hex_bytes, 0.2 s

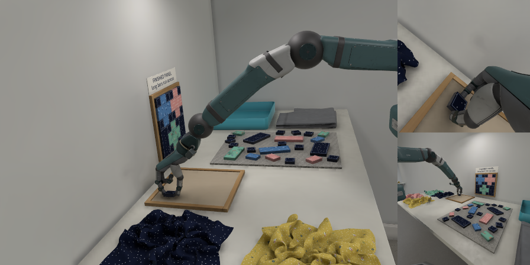R -143 492 962, -3 99 -10, -95 0 31, 19, tips 15 23 124, 15 69 125, 6 43 72. Base. Camera 518, -3 30 95, 99 10 0

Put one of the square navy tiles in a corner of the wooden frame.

81380781B800800800F62800800800800800800800800800800800800
